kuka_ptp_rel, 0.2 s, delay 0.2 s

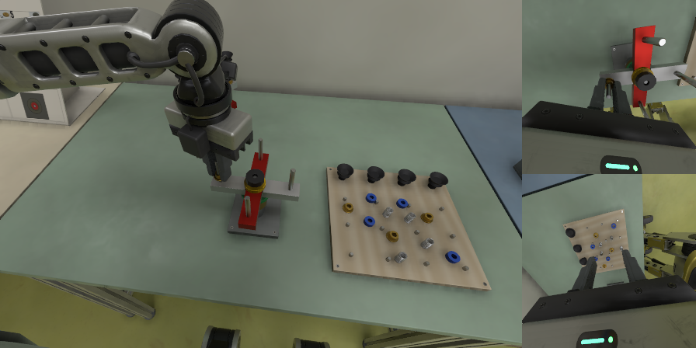R joints 102 73 -76 122 -72 110 -37, 330 -300 1052, 0 0 -100, -100 0 0, 47. L joints 87 38 -85 118 -90 94 58, 365 110 932, 0 0 -100, -38 -93 0, 15. Torso joints 377. Base. Camera 115 9 1244, 62 7 -78, 12 -99 0

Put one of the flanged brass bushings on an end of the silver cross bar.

R: GRIP(46.6)
L: PTP_REL {A1 -0.34, A2 0.00, A3 -0.25, A4 -0.02, A5 -0.45, A6 -0.28, A7 -0.03}
L: GRIP(0.1)
